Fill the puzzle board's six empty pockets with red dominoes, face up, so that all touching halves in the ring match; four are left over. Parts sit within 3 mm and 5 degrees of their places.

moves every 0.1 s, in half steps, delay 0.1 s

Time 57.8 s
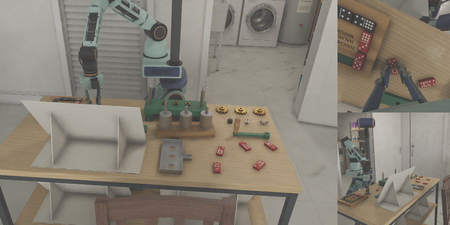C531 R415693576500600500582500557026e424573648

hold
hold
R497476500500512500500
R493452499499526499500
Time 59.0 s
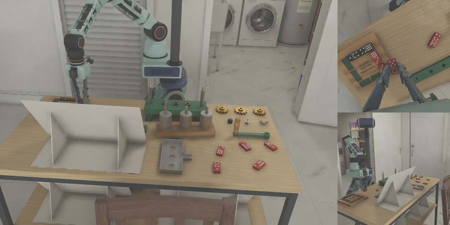C531 R400679573501600500594499465026e428569648

R450500491499574501500
R450500491499576501500
R450504491500574500500
R450506491500574500500
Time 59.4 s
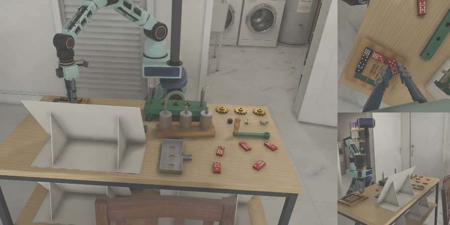C531 R389679571500600500560500420026e427573643

R449510492500574500500
R455514492499572501500
R466524495499562501500
R480530497500546503500
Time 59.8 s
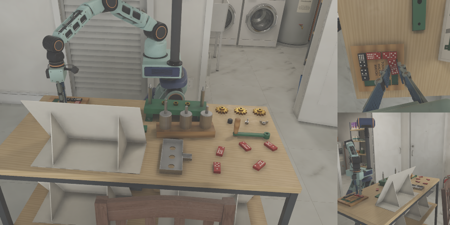C531 R379682570501600500510500400026e426579638

R490520499500526503500
hold
hold
hold
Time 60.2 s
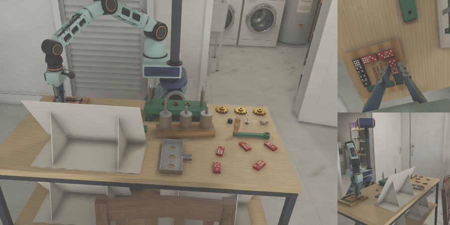C531 R377685570499600500493500400026e426582636

R500508500
R499514501
R497516500
R497514500
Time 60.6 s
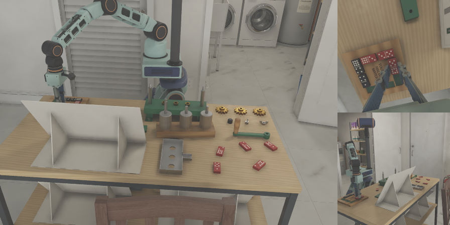C531 R377687570500600500494500400026e425583636

R500512500
R500510500
R500506500
R500504500
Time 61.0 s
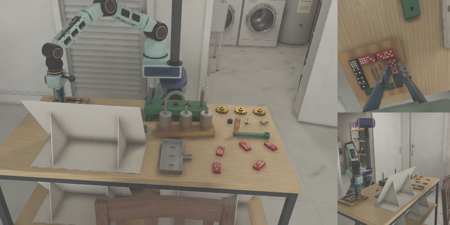C531 R377689570500600500494500400026e425584635

hold
hold
R500502500501500499514
hold
hold
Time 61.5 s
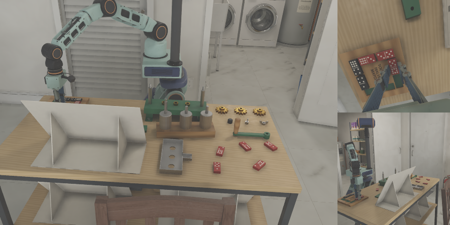C531 R377690570500600501494501400031e425585635

hold
hold
hold
R499474504500504500500
R497450511500514500500
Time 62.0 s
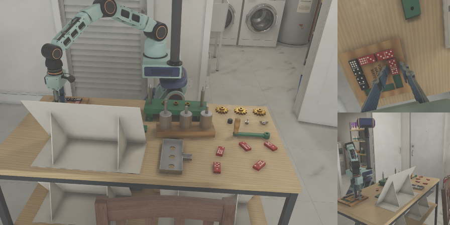C531 R377690570500600500494500400040e424585635

R491432530499536501500
R482434550500554500500e508450538
R477434564499564499500
R476442571500566497500
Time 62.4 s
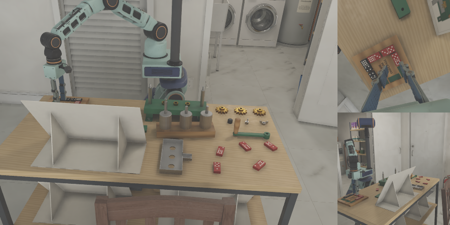C531 R375677576500600500470500405040e427576640

R476448574501564499500
R477450572501562499500
R480458561501550499500
R484468546501536499500
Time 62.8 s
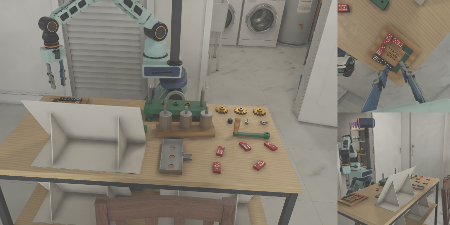C531 R369665591500600499428500430040e430566649

R492484526503518500500
R497494509501506501500
hold
hold
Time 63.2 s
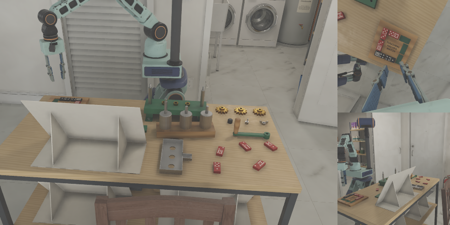C531 R367660598500600500417500444040e431563652

hold
B496500499
B491499498
B484499496
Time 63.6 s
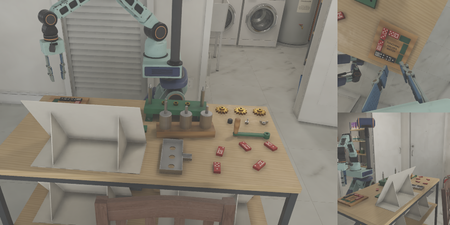C531 R368661598500600500417500444040e432563652

B478498495
R500500500 B472498493
B466498492
B461498491
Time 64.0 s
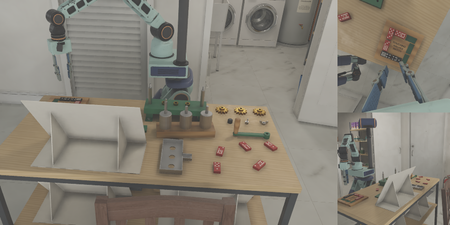C531 R377661601500600500416500445040e440563653

B455497489
B450497487
B446497487
R500500500 B442496486
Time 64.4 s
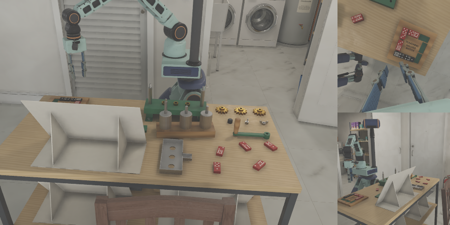C531 R394660606500600500415500448040e458563656

B438496485
B436496484
B432496484
B430496483
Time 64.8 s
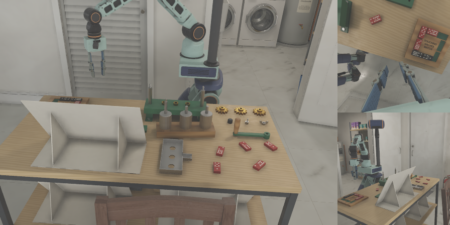C531 R418661613500600500412500452040e483563660

B429496483
B429496483
B427496482
B428496482
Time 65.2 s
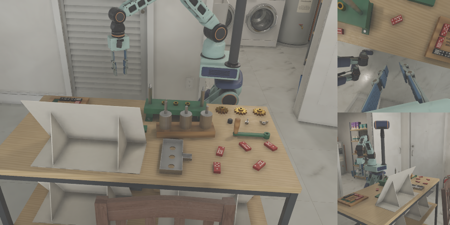C531 R445661618500600500410500457040e513563662

B429496483
B428496483
B430496483
B434496484
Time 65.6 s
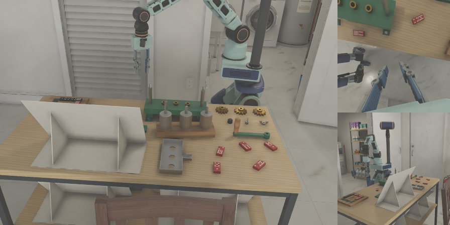C531 R473660623500600500408500461040e543563662

B436496484
B439497485
B444497486
B448497487
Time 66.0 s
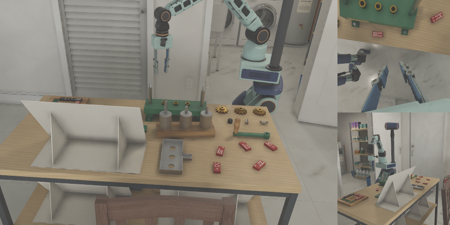C531 R497660625500600500406500466040e570563662

B453497489
B457497490
B462497491
B468498492
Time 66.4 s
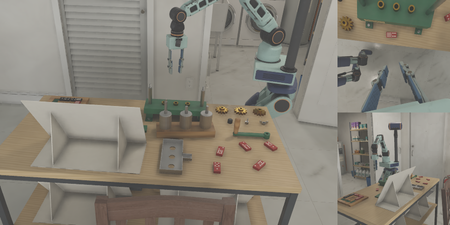C531 R515660627500600500405500469040e590563660

B475499494
B481499495
B488499497
B494499498
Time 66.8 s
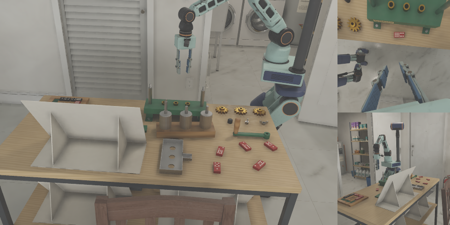C531 R524660627500600500404500471040e601563659

B495501499
B490503499
B480506498
B470509496
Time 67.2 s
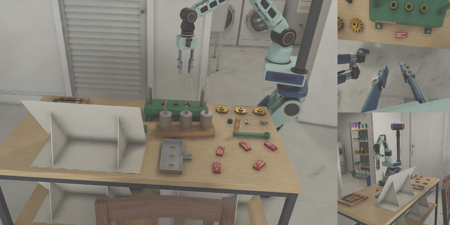C531 R527661626500600500404500471040e604563658

B461512495
B453515494
B446517492
B441519491
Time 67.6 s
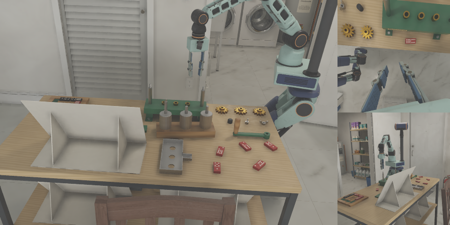C531 R542661618500600500404500473040e617563650

B437520491
B436520492
B436520492
B437520492
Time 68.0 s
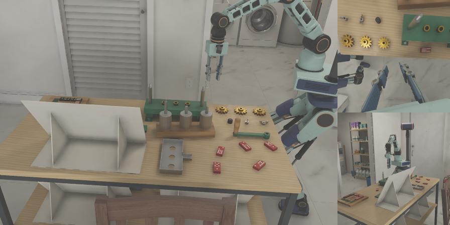C531 R564661605500600500403500475040e640563635

B439520492
B443518492
B451516493
B458514494
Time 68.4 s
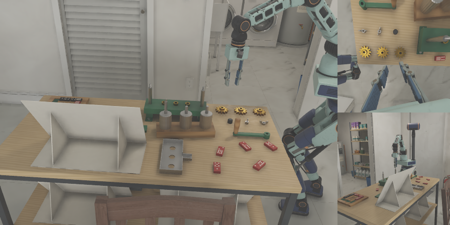C531 R585660592500600500403500478040e662563620

B465511495
B474508496
B484505498
hold
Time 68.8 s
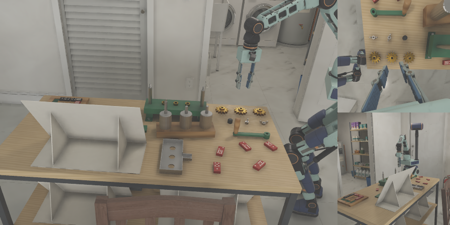C531 R595660585500600500402500479040e674563611

B500502502
B502507506
B503513510
B503518514
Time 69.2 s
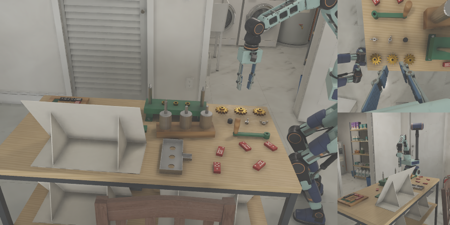C531 R595660581500600500402500478040e675563608

B503522518
B504526521
B505529524
B505532526
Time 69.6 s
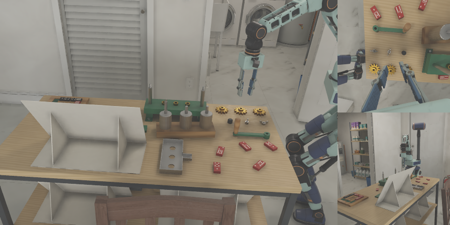C531 R592660564500600500404500472040e671563597

B505534529
B506536530
B506537530
B506537530
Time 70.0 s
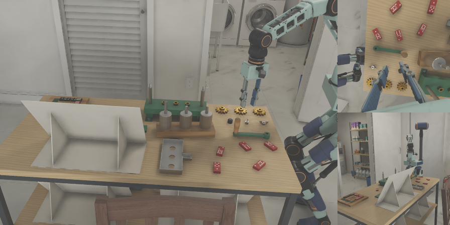C531 R590660537500600500407500464040e666563578

B506537531
B506536530
B506533527
B505530525
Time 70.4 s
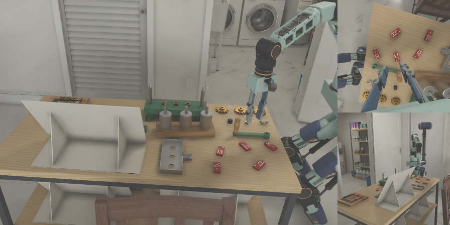C531 R590661509500600500410500456040e662563556

B504527522
B504524519
B504520516
B503514512
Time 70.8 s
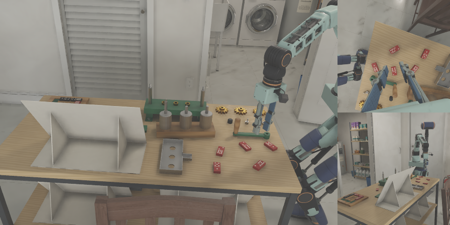C531 R592661490500600500413500450040e660563540

B502509508
B501504504
hold
hold
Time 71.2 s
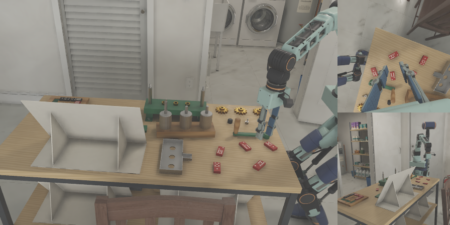C531 R593661484500600500414500448040e660563534

hold
hold
R479510510500512500500
R458522523500528500500
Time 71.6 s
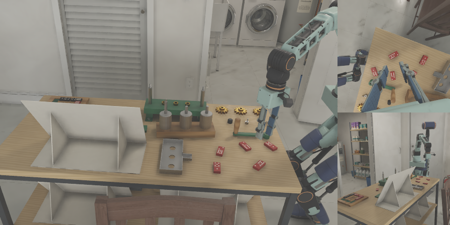C531 R592661484500600500414500449040e660563534

R435536535500542500500
R423542539500552500500
R414546542500558500500
R413548544499560501500
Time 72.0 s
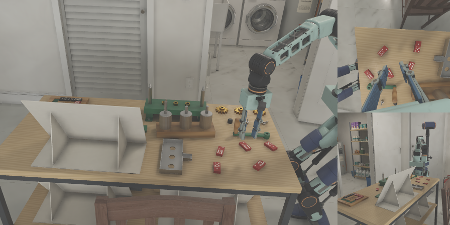C531 R578668492501600501402501481040e652571533

R417552542499560501500
R424556541500558503500
R445558528500544503500
R469550515500530503500
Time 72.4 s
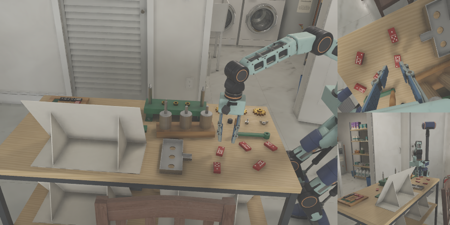C531 R561680501501600500403501524040e641588533

R487530504499516501500
hold
hold
hold
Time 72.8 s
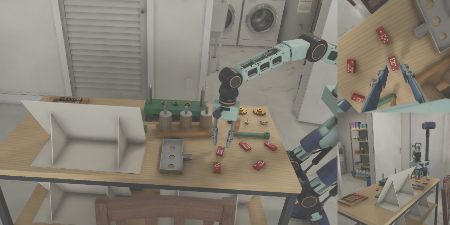C531 R558686502501600500406501534040e638595533

R501516499
R501532499501500501500
R500534500
R500524500
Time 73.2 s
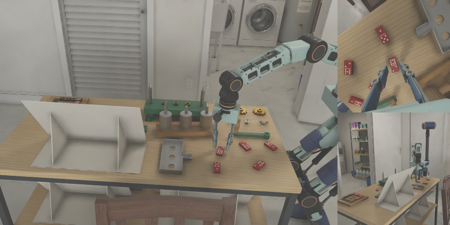C531 R559690502500600500406500534040e638596533

R499516501
R500512500
hold
hold
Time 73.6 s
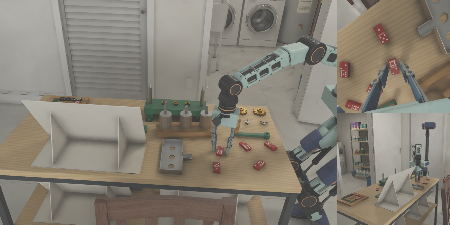C531 R559693502500600500406500534040e637597532

R500500500500500500460
hold
hold
hold
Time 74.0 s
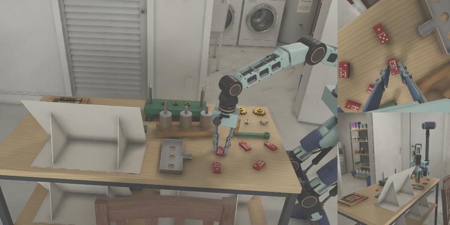C531 R559693502500600500406500534027e637597532

hold
hold
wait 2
R503470500500498500500
R507440498500494500500
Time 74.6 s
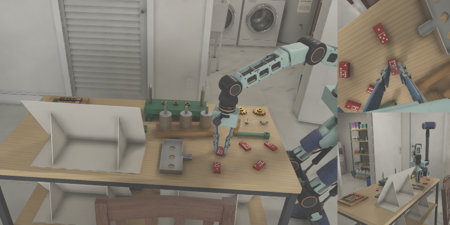C531 R559693502500600500406500534026e637597532

R520424494500470500500
R535424490500444500500
R549426487501432499500
R559434485501430499500
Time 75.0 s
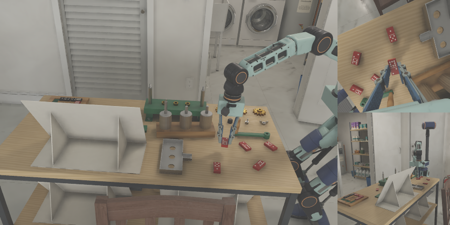C531 R563679500499600500401499512026e642586534

R563444481501430499500
R566446481501432499500
R556454485501444499500
R544462487500460497500
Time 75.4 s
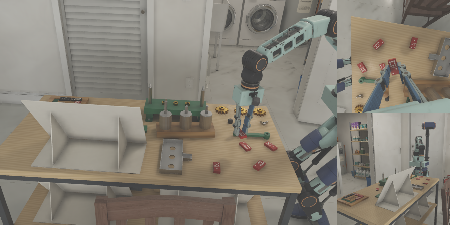C531 R576665497499600500408499460026e652570536

R524480493500478497500
hold
hold
hold
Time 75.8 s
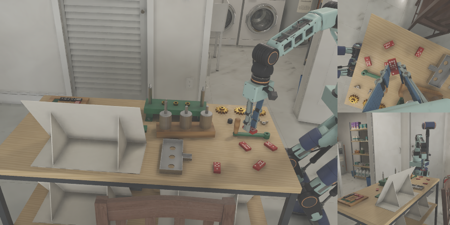C531 R582660495499600500418500443026e655565538

hold
B500497497
B500492492
B499487486
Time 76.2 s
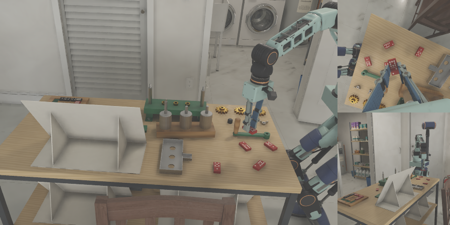C531 R582661496500600500417500444026e655565538

B499482480
B499477475
B499473470
B498470466
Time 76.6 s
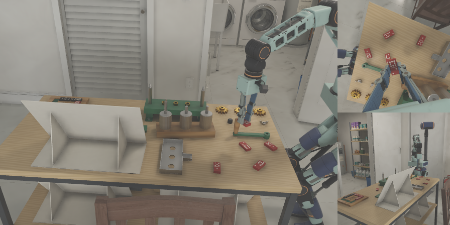C531 R579661511500600500414500448026e654565549

B498467464
B498465462
B498464460
B497464460
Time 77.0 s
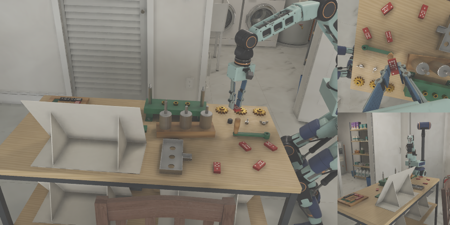C531 R575660541500600500409500458026e655565571

B497464460
B498465462
B498467464
B498470466
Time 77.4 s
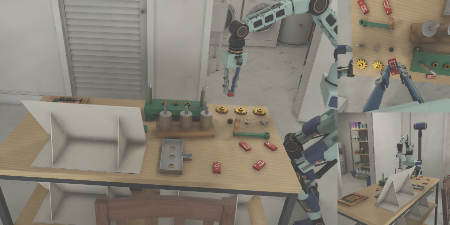C531 R575660575500600500405500469026e658565595

B498474470
B499478475
B499482481
B500487486
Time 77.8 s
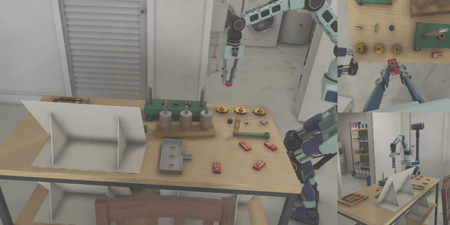C531 R578660600500600500402500478026e662565612

B500492491
R500500500501500499500 B501497497
B507498501
B518495503
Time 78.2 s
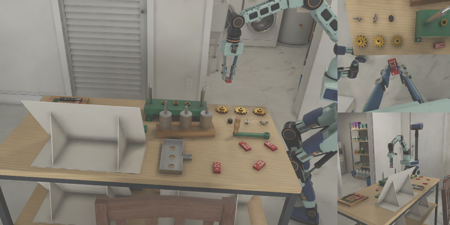C531 R580660608500600500402500481026e664566618

B529491504
B539488506
B548485507
B555483508
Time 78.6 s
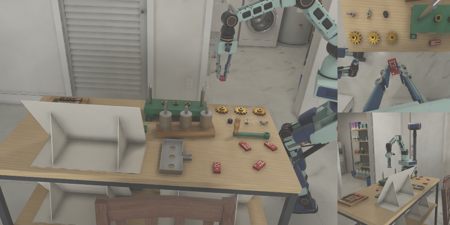C531 R571660614500600500402500480026e655566625

B559482508
B561481509
B563481509
B563481509
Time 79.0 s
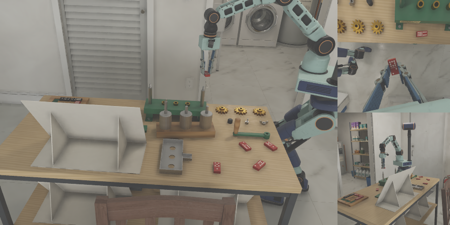C531 R552660628500600500403500477026e635566641

B558483508
B553484508
B546486507
B538488505
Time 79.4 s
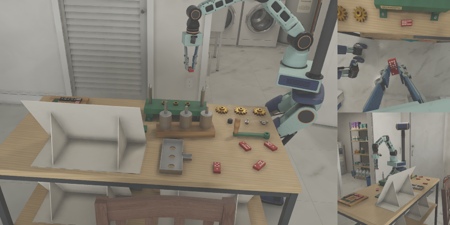C531 R532660641500600500403500475026e615566656

B527492504
B516495503
B507498501
B504500501
